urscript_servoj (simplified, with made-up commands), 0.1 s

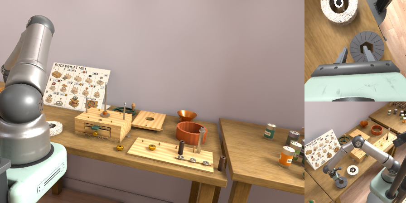R joints -23 52 34 91 -35 72 4, 403 327 52, -16 -37 -91, -92 40 0, 49. Torso joints 517. Base. Camera -475 -470 499, 94 16 -30, 20 -98 10
servoj([-0.3963, 0.9153, 0.5978, 1.5921, -0.6047, 1.2553, 0.0723])
rq_move(141)
set_torso([0.517])
set_base([0.000, 0.000, 0.0000])

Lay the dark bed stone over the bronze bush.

servoj([-0.3963, 0.9183, 0.5961, 1.5922, -0.6064, 1.2518, 0.0724])
